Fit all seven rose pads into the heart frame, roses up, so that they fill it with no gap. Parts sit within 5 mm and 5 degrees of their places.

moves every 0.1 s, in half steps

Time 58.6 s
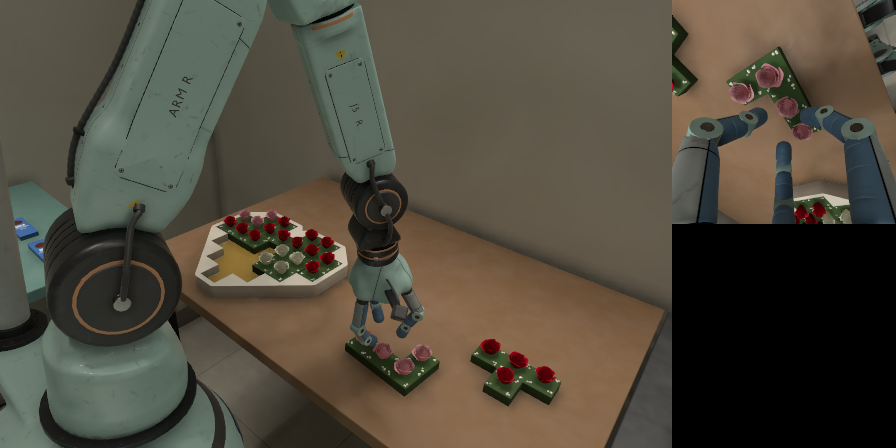C529 R527632398515598509405512530039t500472647i524514647m476514647e483492377

R500500500
hold
R500500500497500503500
R502502501496500507500
R506510502494500513500
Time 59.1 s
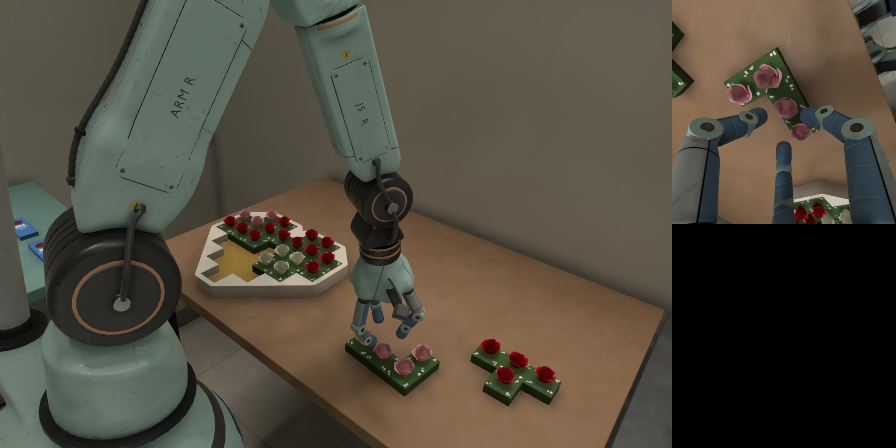C529 R527633398512599507405509530039t500472647i524514647m476514647e484492377

R509518502490500518500
R507532501489500516500
R504542501491500513500
R502542501
R500536500t500506500i495497500m505498500
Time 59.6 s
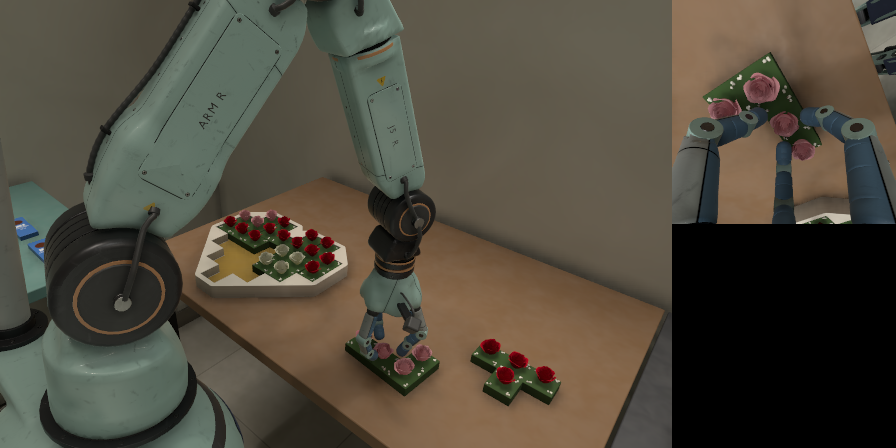C529 R528642398500600500404500529039t500472647i524514647m476514647e494500383

R500522500
R500512500t500506500i495497500m505497500
Rt500506500i495497500m505497500
Rt500505500i495497500m505497500
Rt500506500i495497500m505497500
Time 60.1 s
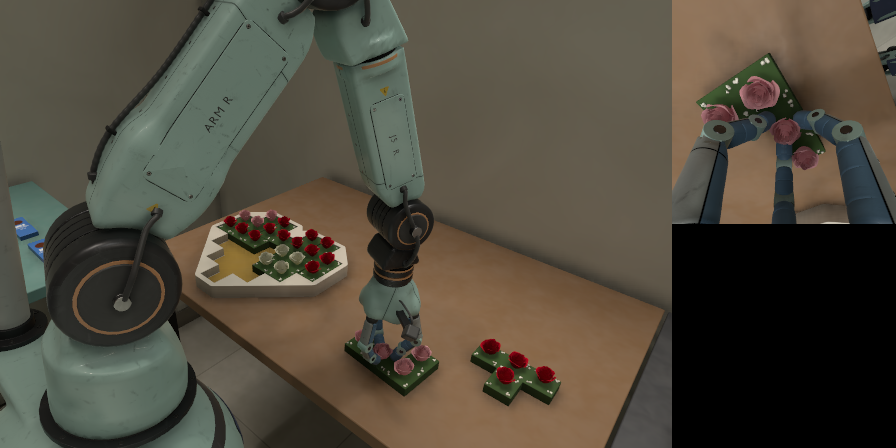C529 R528645398500600500404500529022t500482647i517509647m483510647e497502384

Rt500503500i495497500m502498500
Rt500504498i494497497m505497497
Rt500507496i490494494m510495494
Rt500510494i486492491m514493492
Ri488493492
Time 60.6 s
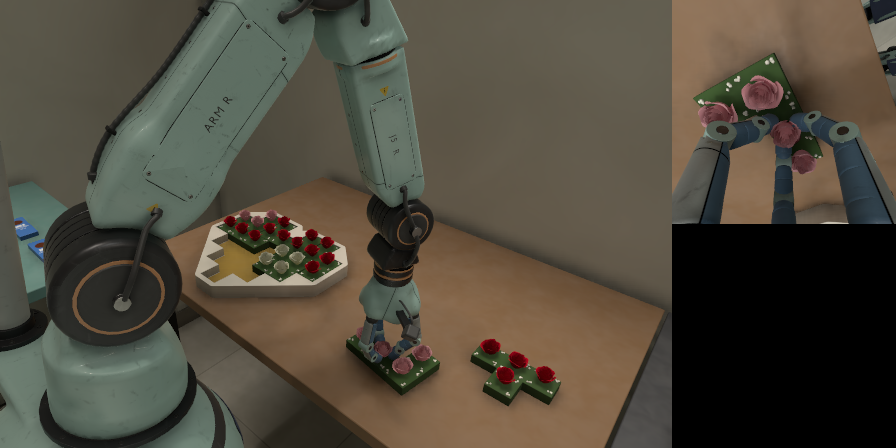C529 R528645398500600500404500529015t500486645i513508646m486508646e497502384

Rt500508496i488493493
hold
hold
R500494500
R499484502
R496464505
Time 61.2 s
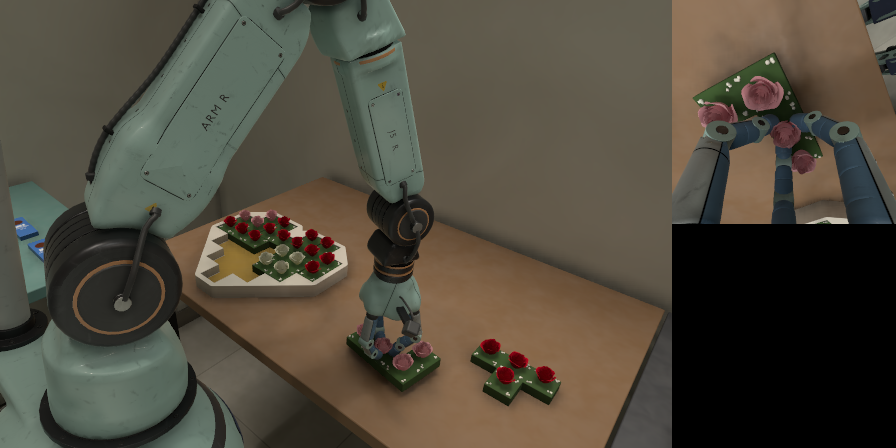C529 R528642399500600500404500529014t500486645i513508646m486508645e495501383

R491446511
R475436526
R457440545499498502500
R438460566499496502500
R425480581500494500500
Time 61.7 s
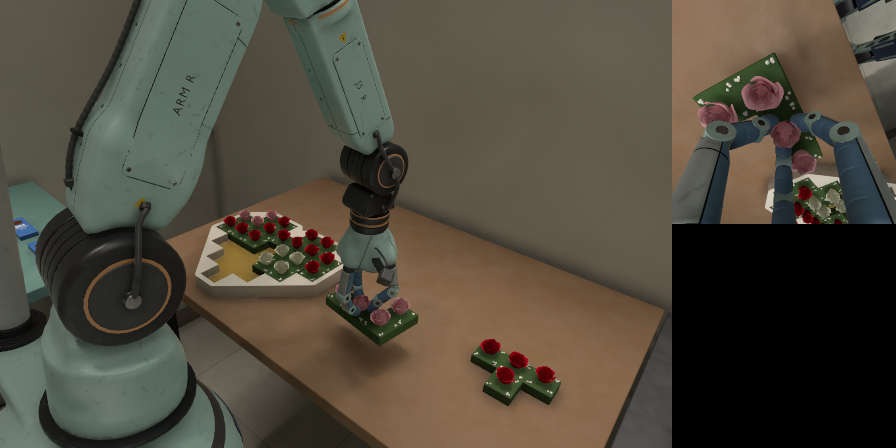C529 R517628411500600500404501527014t500486645i513508646m486508645e481492381

R420492587500494500500
R417498587502496501500t500507497m513495494
R415502590502496501500
R415502590502494501500
R414502592502494501500
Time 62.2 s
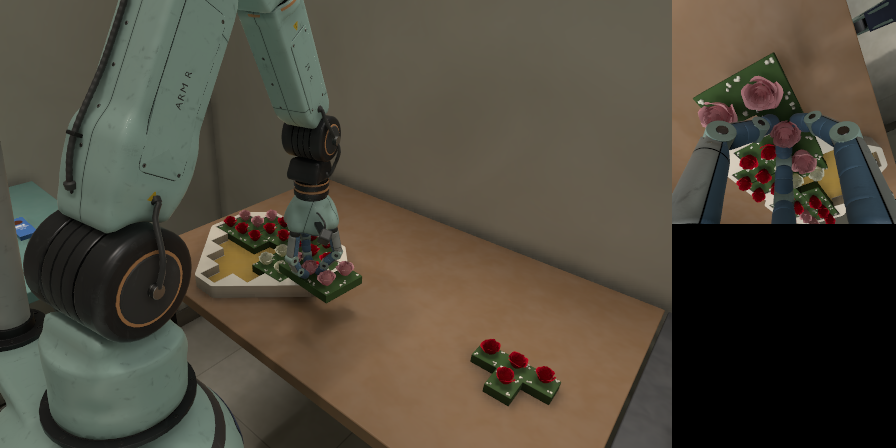C529 R494627436501600500403501523014t500486645i513508646m486508645e472493391

R416500592500496503500
R415502593500494503500
R414502595502494501500
R414502592502496501500
R415502590502496501500
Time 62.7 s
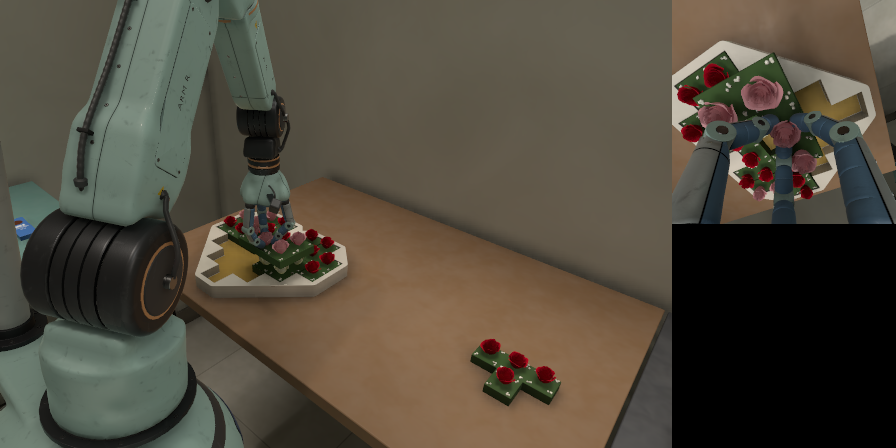C529 R470627461500600499402501518014t500486645i513508646m486508645e463498404

R420502587502494501500
R427502579
R442504561502496501500
R461508543
R481516523
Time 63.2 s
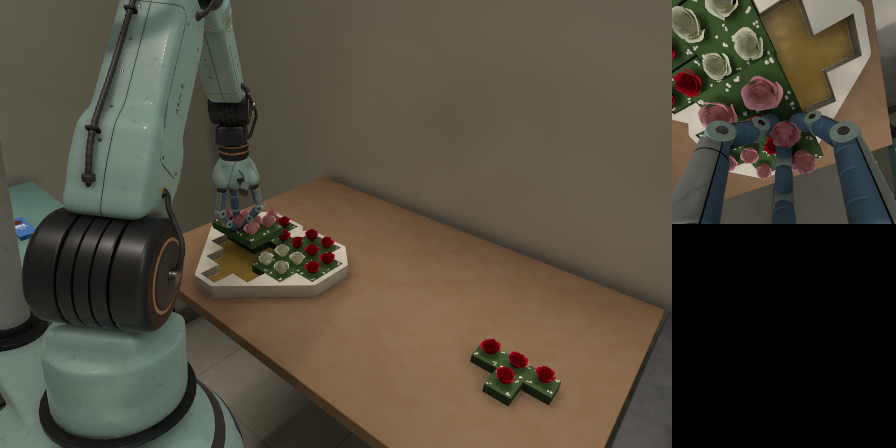C529 R455629478500600500401500515014t500486645i513508646m486508645e455505415

R492524509
R497530503
R500528500
R501520498m513496494
R501510498
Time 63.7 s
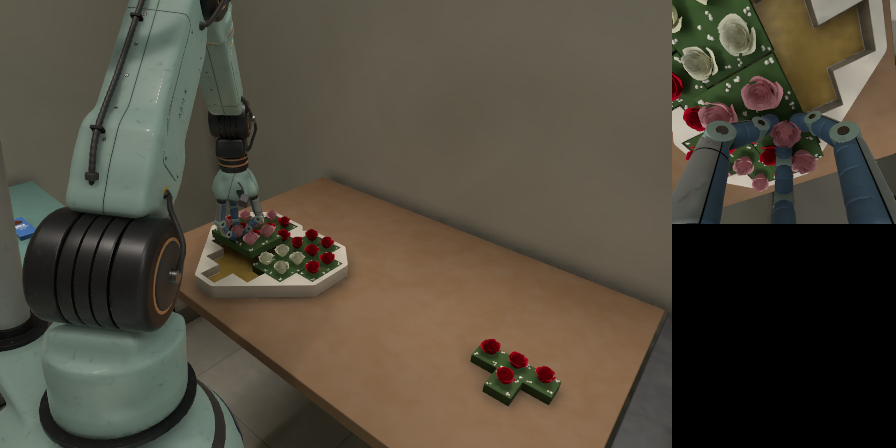C529 R454635478500600500401500515014t500486645i513508646m486508645e455509419

R500504500
hold
hold
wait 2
R500502500502502501500
R500504500503504503500
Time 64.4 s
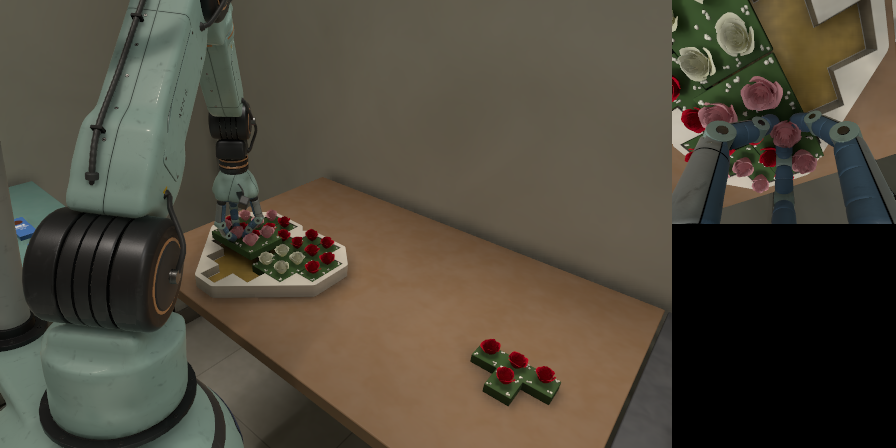C529 R454636479499600501401499516014t500486645i513508646m486508645e455509419

R500506500502502501500
R498506499
R498508499
R500510500
R503512500
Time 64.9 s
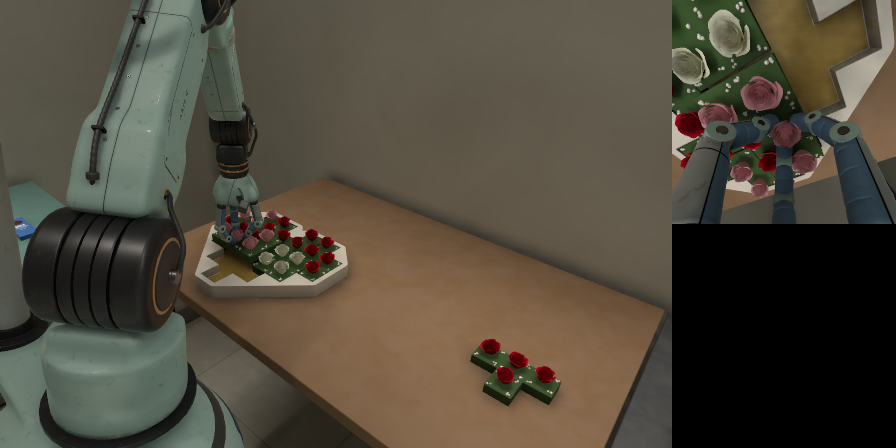C529 R454638479499600501401499516014t500486645i513508646m486508645e455510420

R502512501
R500510500
R500508500500498500500
R500510500
R502510501
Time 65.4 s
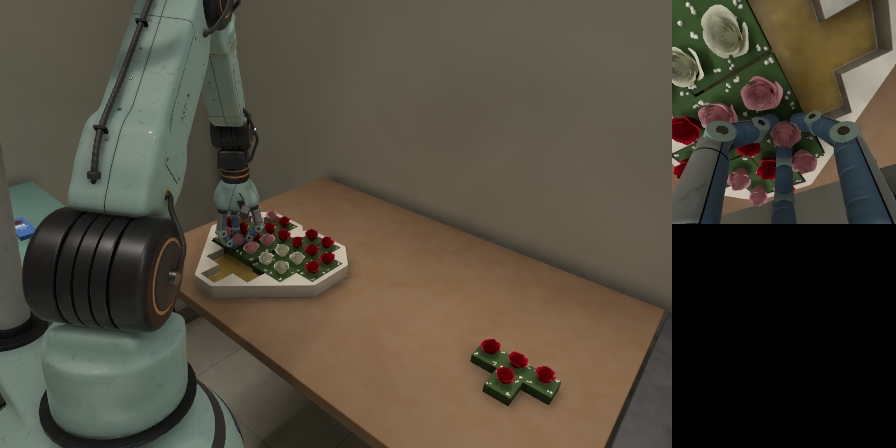C529 R454641479499600501401499515014t500486645i513508646m486508645e456512421

R502510501
R500508500
hold
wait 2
Rt500503499i494497497m507498497
R500498500t500501500i499500500m501500500
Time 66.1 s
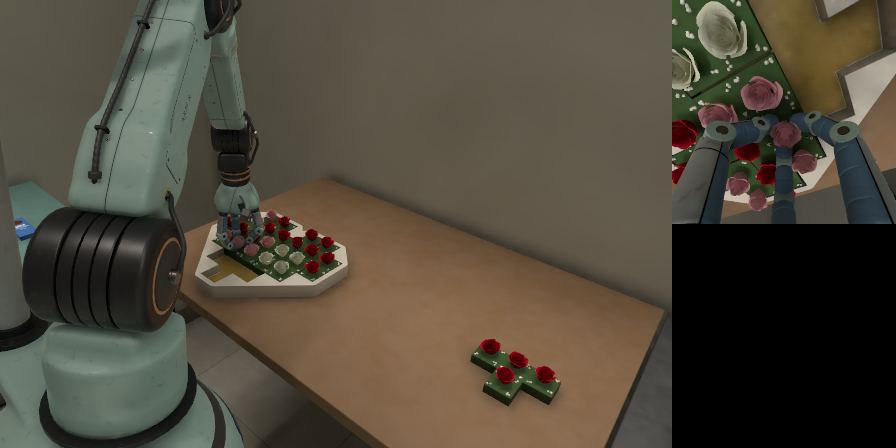C529 R454642479499600501401499515015t500486645i514508646m486508645e456513422

Rt500498500i502501500m498501500
R500498500t500496500i503502500m496502500
R500498500t500490500i508505500m492505500
R500498500t500489500i510505500m490506500
R500498500t500492501i507504501m493504501
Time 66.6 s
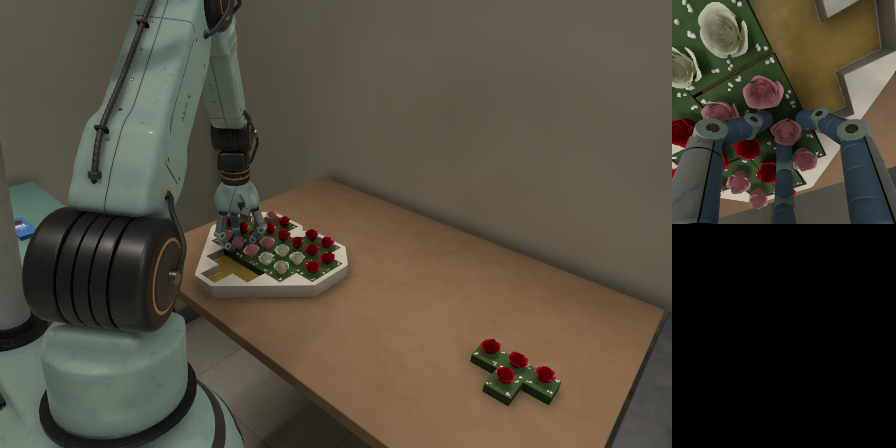C529 R454642479499600501401499515033t500476646i521512646m479513646e456513422

R497498500i503502501m497501501
R497496500
hold
R500494500
R500488500
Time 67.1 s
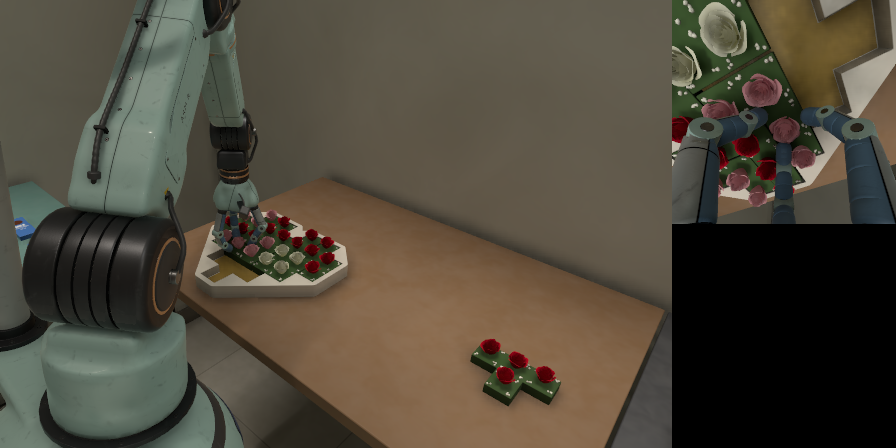C529 R454641479499600501401499515040t500472647i524514647m476514647e456512421

R500472500
R501458498
R508454494500504500500
R520458483502510501500
R546472465506524500500
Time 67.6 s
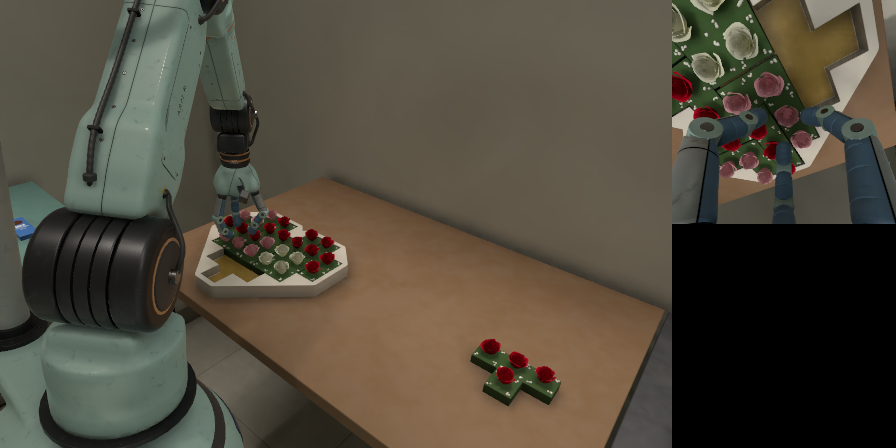C529 R456631477499600502402498519040t500472647i524514647m476514647e456506415

R568488448511536499500
R584496432518544497500
R596498422521550497500
R600500417521552497500
R601500418517554496500
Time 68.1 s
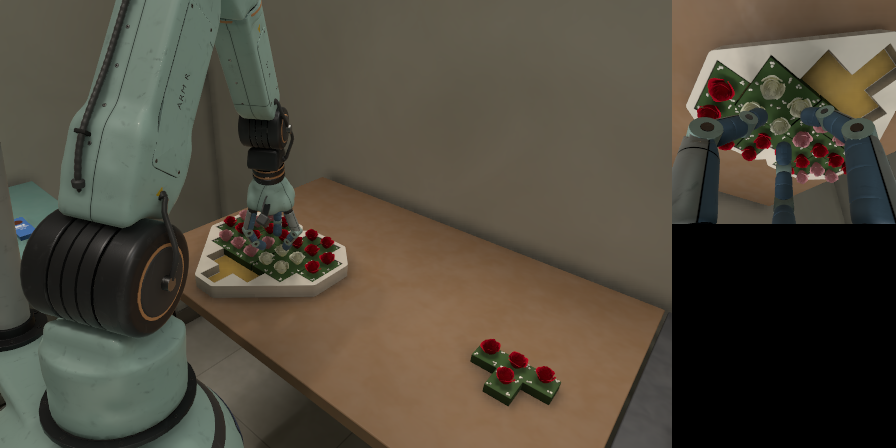C529 R479629459504598518418493557040t500473647i524514647m476514647e465496399

R600500423511554496500
R602500424506552500500
R602500424502552501500
R603500422500552500500
R602500424500552500500
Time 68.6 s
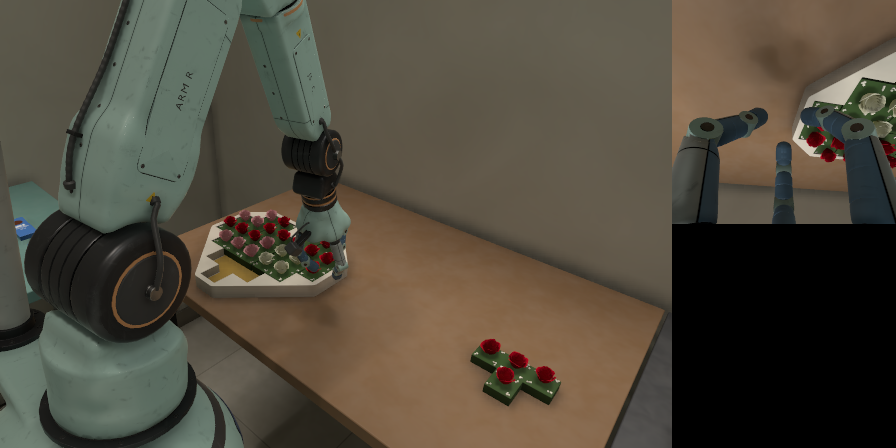C529 R507629437514597520455488589040t500473647i524514647m476514647e474493389

R602500424500552500500
R603502422501552498500
R605502424503554500500
R603504425504552498500
R605506424505552497500
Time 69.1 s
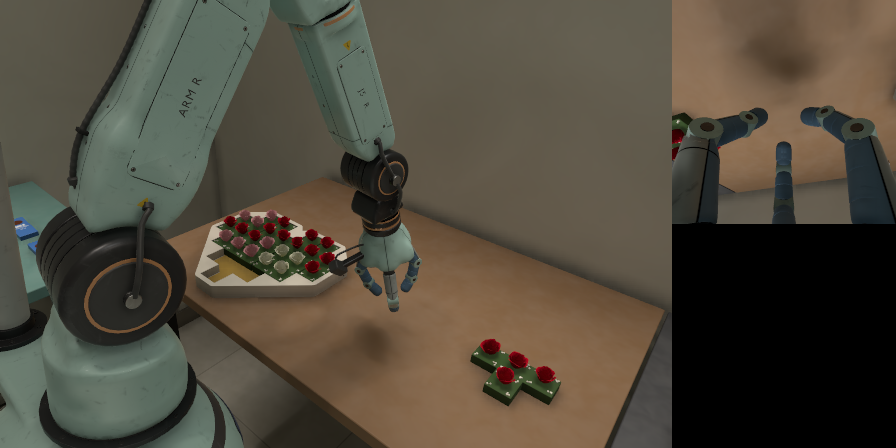C529 R535629416522597514503485599040t500473647i524514647m476514647e484494382

R603508422507552495500
R604508421507554495500
R606508422508552497500
R602508424511550496500
R588508434510542498500
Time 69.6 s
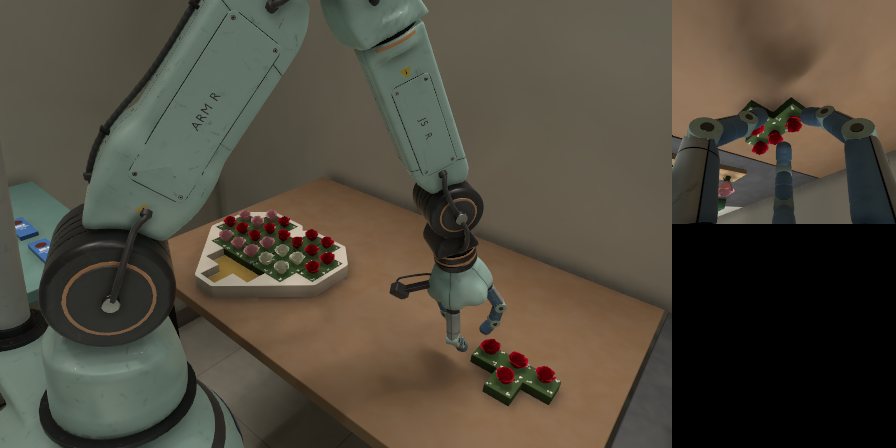C529 R563631394530595509548476584040t500473647i524514647m476514647e497499376

R570506449508532499500
R546504468506522500500
R521504484503512500500
hold
hold
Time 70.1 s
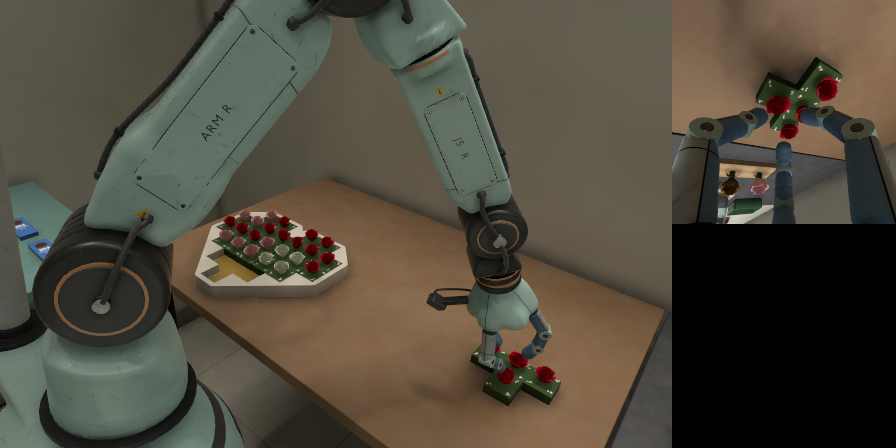C529 R574632386532594509563472573040t500473647i524514647m476514647e503503372

R500500500
hold
hold
R502500501499500504500
R504502501497500513500
R510510501494498529500
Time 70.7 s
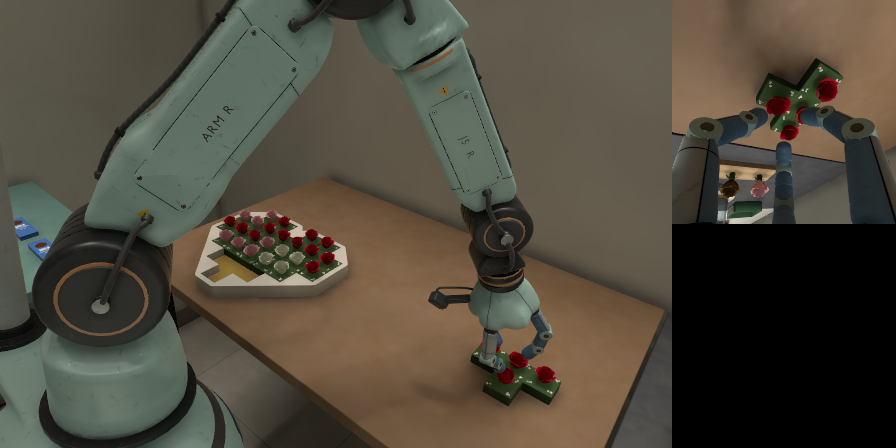C529 R574632386528596508564476573039t500473647i524514647m476514647e504503372

R513520500489498541500
R511532499487500536500
R508540499491500526500
R506540500495500515500
R501536498t500505500i495497500m505498500
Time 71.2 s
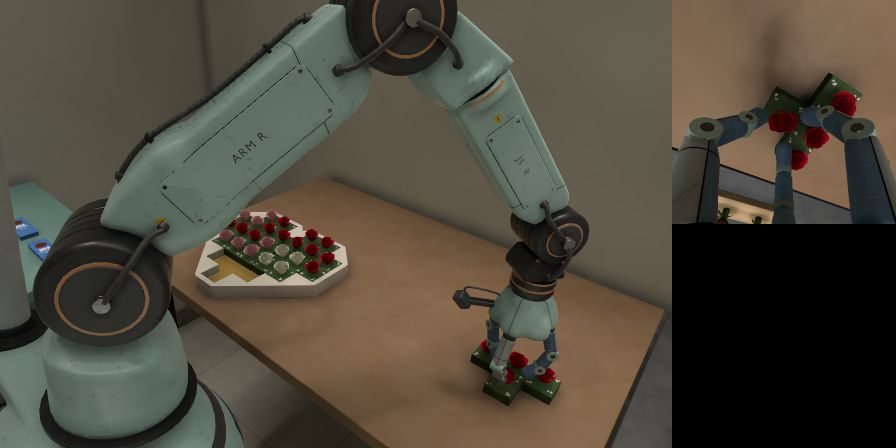C529 R576641386500600500567500575039t500473647i524514647m476514647e516516375

R500524500
R499512502t500505500i495497500m505497500
Rt500505500i495497500m505497500
Rt500505500i495497500m505497500
Rt500505500i495497500m505497500
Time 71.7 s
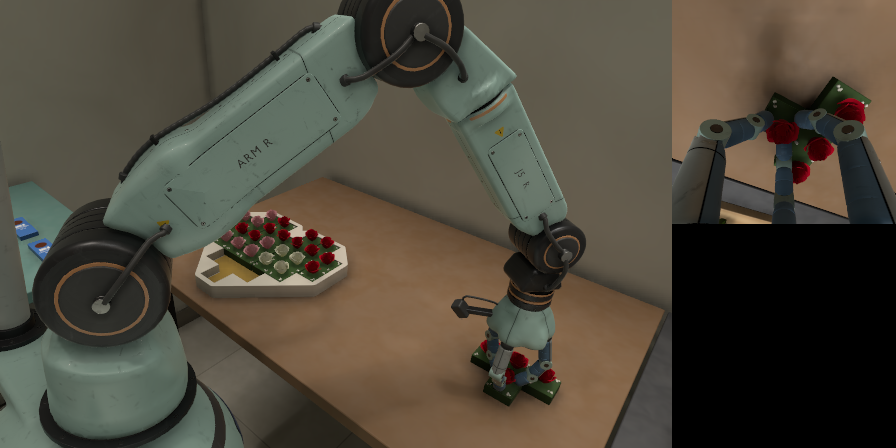C529 R576645386500600500566500575024t500480647i518511647m483510647e518518375

Rt500499500i499499499m505497500
Rt500503498i495496497m504498498
Rt500508496i490493494m508495495
Rt500512495i487492493m510494493
Rt500509497i491494496m507495496
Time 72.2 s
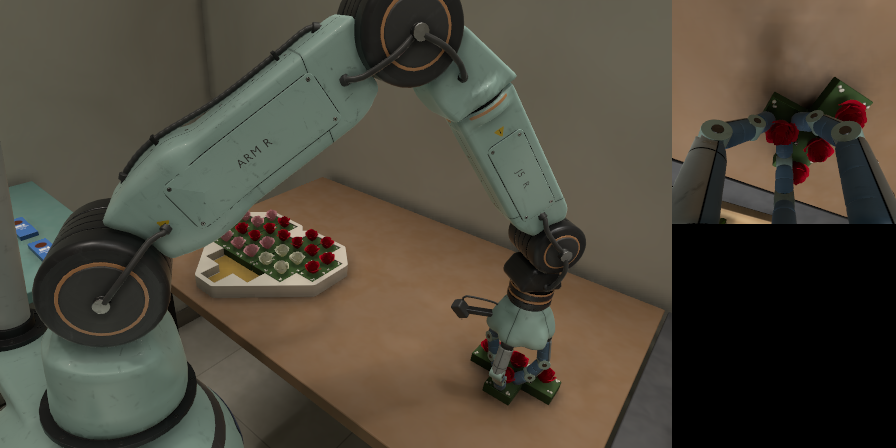C529 R576645386500600500566500575018t500481646i515509646m487508646e518518375

hold
hold
R500494500
R500482500
R495460503
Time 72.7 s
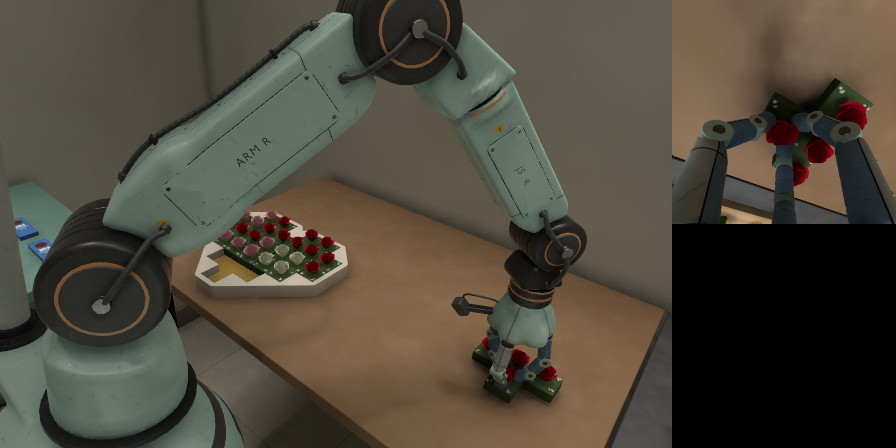C529 R576643386500600500566500575018t500482646i514509646m487508646e517517375

R484442507i493493496
R462432520
R437440533
R410458547
R394480554t500509496i493492496m506494496
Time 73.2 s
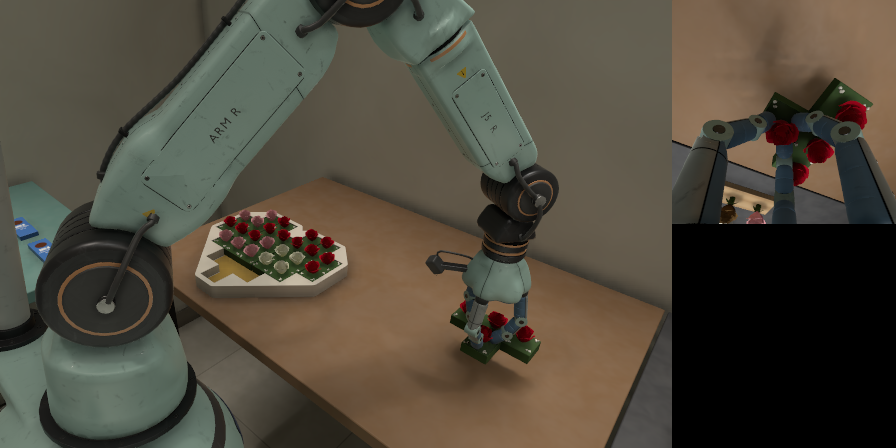C529 R562628393501600500566500575018t500482646i514509646m487508646e503503376

R387492558t500510495i491491495m508493495
R387498558t500511495i490490494m509492495
R383500560
R384500559m509492494
R387500558500498503500i490490494
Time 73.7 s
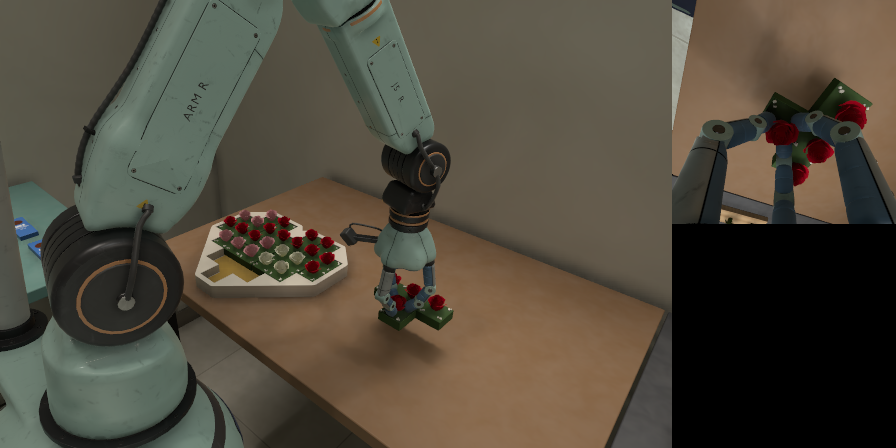C529 R531627409501600500567500575018t500482646i514509646m487508646e486495382

R386500560
R383500560
R387500558
R386500560502500501500
R387500561
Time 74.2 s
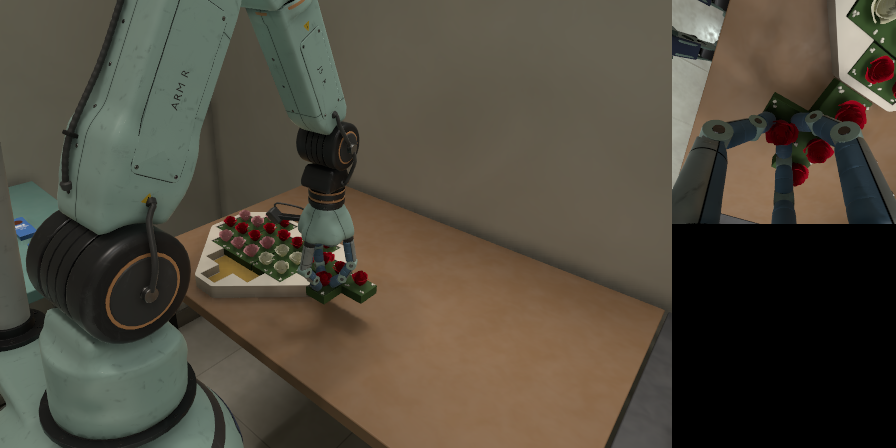C529 R499627426501600500566500575017t500482646i514509646m487508645e472491387

R384500562i491489494m508492495
R386500560
R387500561500498500500
R386502563
R386502563
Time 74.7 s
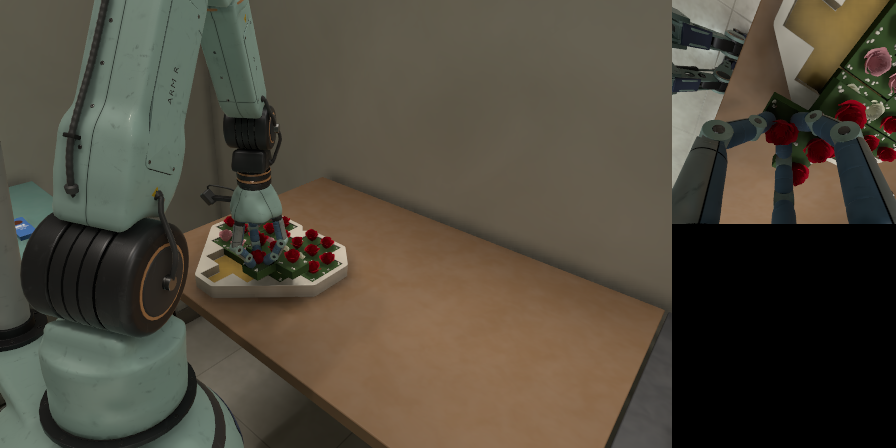C529 R468627443501600499565500576018t500481646i514508646m487507645e461492395

R395500558
R416502546
R440506533
R466516521
R485524511t500509496i495492497m503495498
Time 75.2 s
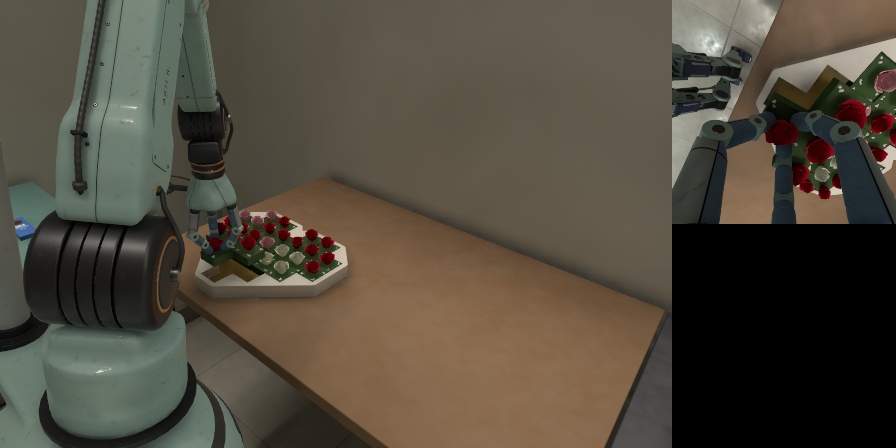C529 R447629453501600500565500576018t500481646i514508646m487507645e453496402

R497530503
R500530500
R500522500
R500512500
R500506500
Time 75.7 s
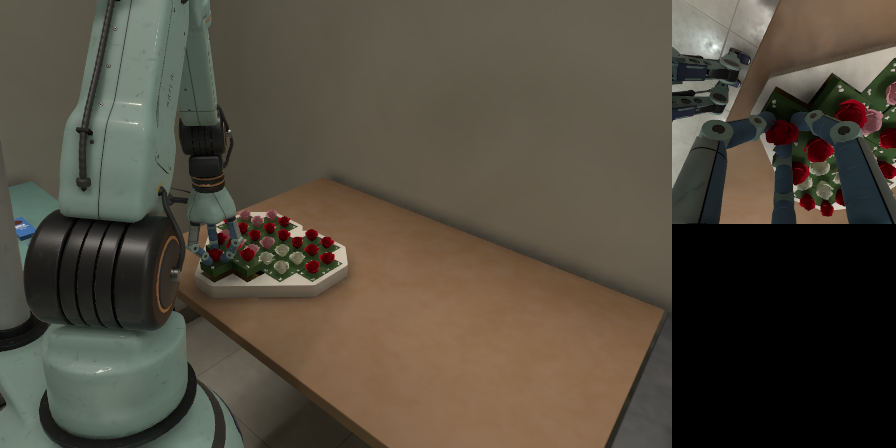C529 R447635454500600500565500576018t500481646i515508646m486508646e453499407

hold
hold
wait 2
R502502501503502500500
R502504501
R500506500
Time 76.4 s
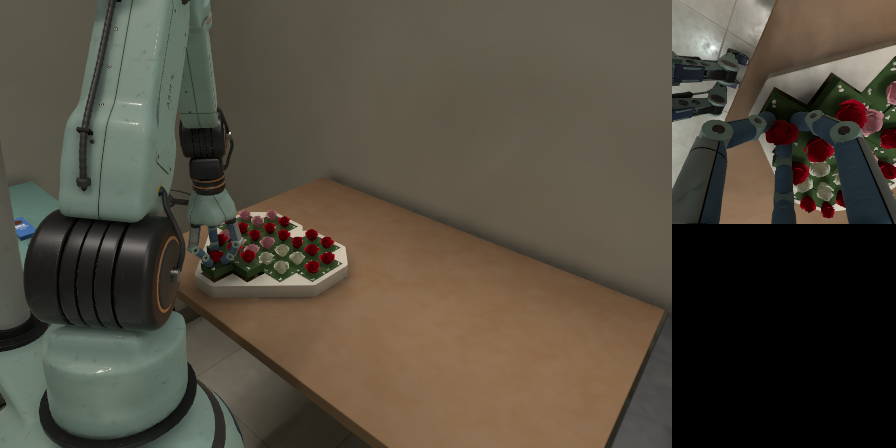C529 R447636454500600501566499575018t500481646i515508646m486508646e453499408

R500508500
R500508500
R500510500
R500510500
R500512500
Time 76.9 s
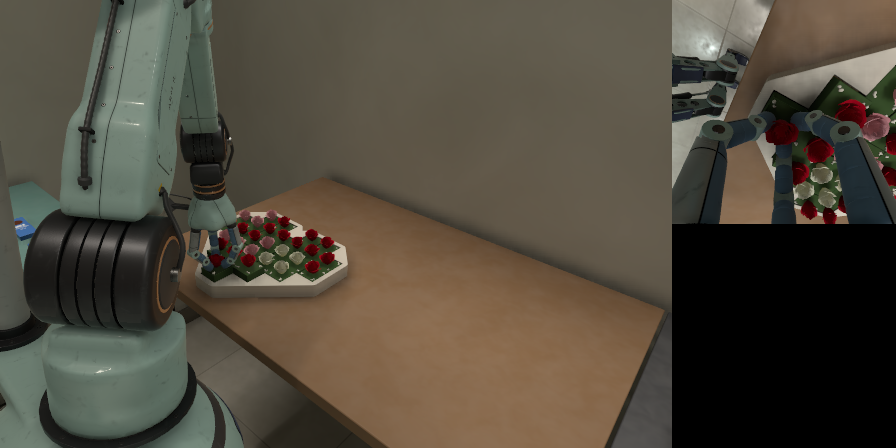C529 R447638454500600501566499575018t500481646i515508646m486508646e453501409

R500510500
R500510500
R500510500
R500512500
R500512500
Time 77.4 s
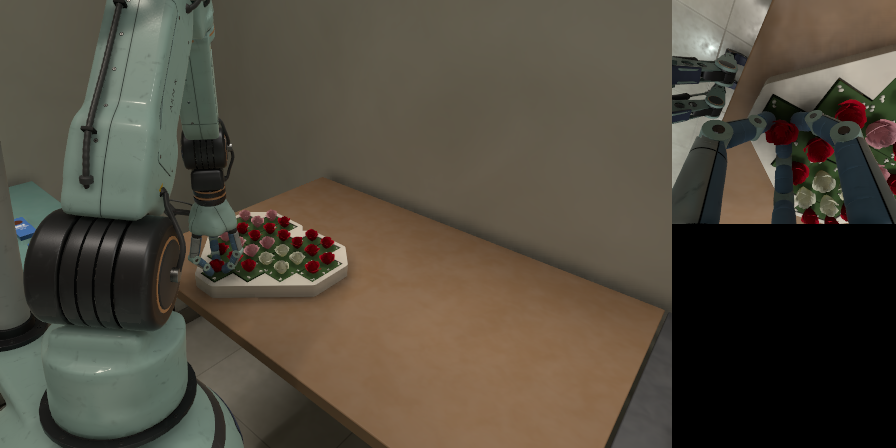C529 R447642454500600501566499575018t500481646i515508646m486508646e453502412

R500508500
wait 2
R500498500t500508497i496494498m502495499
Rt500503499i499498499m501498499
R500498500t500499500i501501500m499501500
R500496500t500497500i503502500m497502500
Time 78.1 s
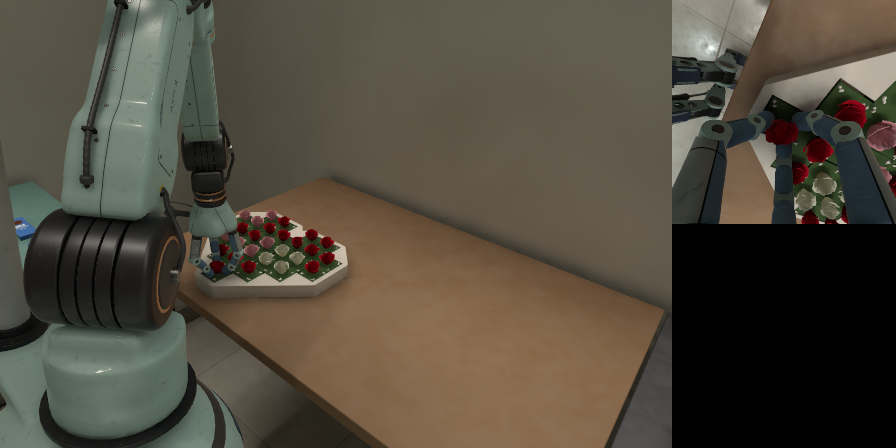C529 R447642454500600501566499575021t500480647i515509647m485509646e453503412

Rt500495500i504502500m496502500
Rt500491500i509505500m492505500
Rt500494500m493504500
R498498499i505502500
R498496499
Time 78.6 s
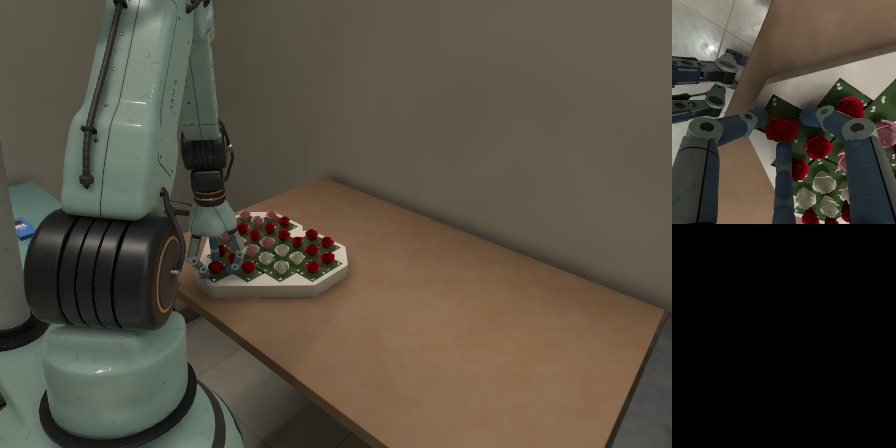C529 R447641454500600501566499575039t500472647i524514647m477513646e453503412

R498494499
R498484499
R500468500
R500430500
R497396500t500494500i505503500m494503500
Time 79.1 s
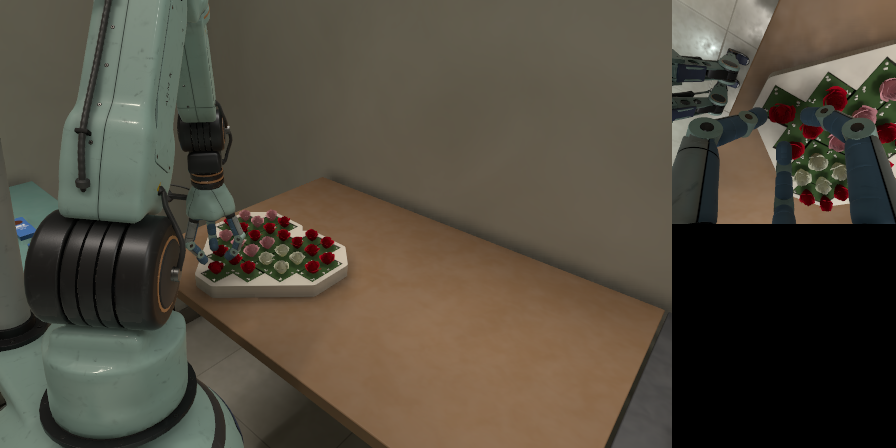C529 R447630454500600501566499575039t500472647i524514647m477513646e453498405

R489388498500498500500t500485500i513508500m486508500
R474404496503492500500
R448442493508484499500
R427478487514478502500
R412494483522474505500
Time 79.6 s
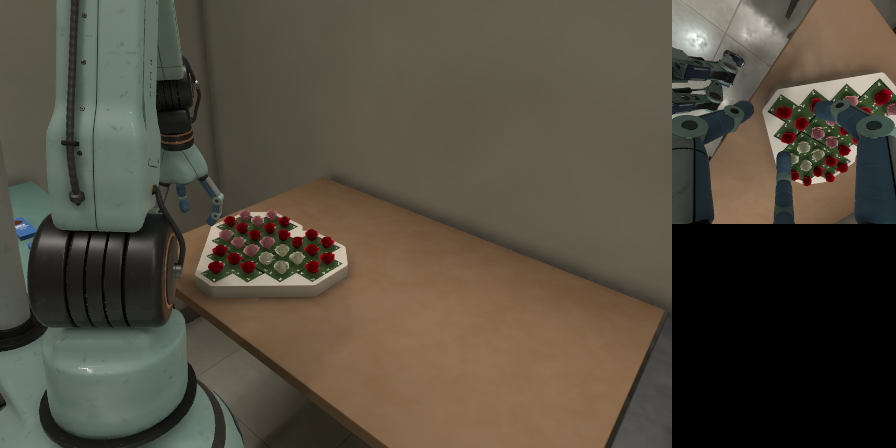C529 R433612452499599510555492583069t500457647i537521647m463521646e450488388

R408500482528474508500
R416502484528476508500
R432502487523480507500
R454500492515486505500
R477500496507492504500
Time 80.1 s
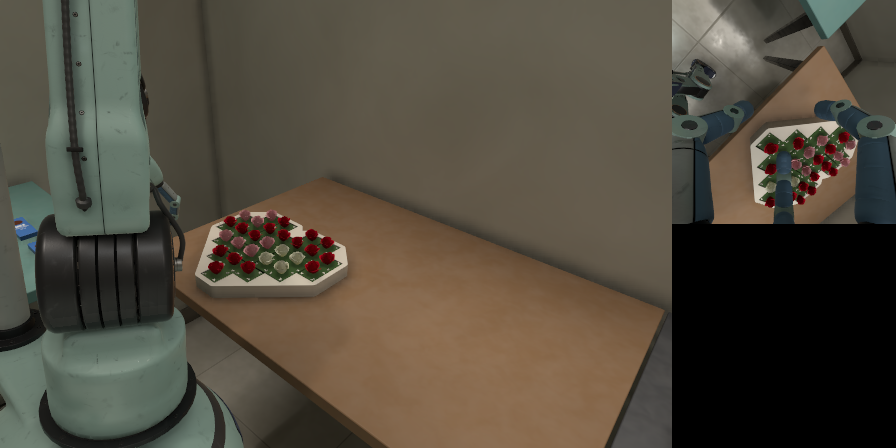C529 R415612449491595529540477589070t500457647i537521647m463521646e446486381

R491502498
hold
hold
hold
hold
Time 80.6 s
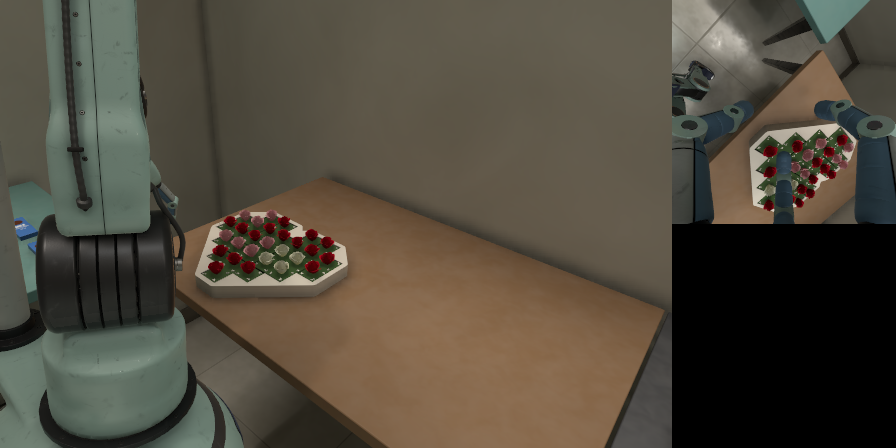C529 R414612449490595529540477589070t500457647i537521647m463521646e446486381

hold
hold
hold
hold
hold
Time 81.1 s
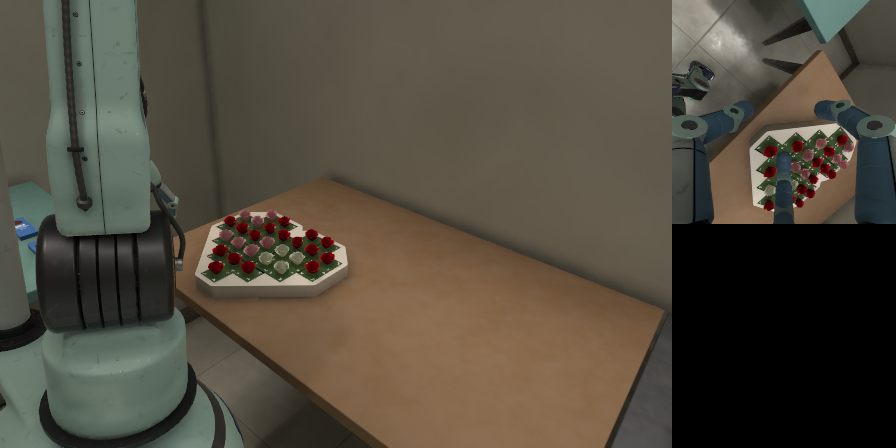C529 R414612449490595529540477589070t500457647i537521647m463521646e446486381

done
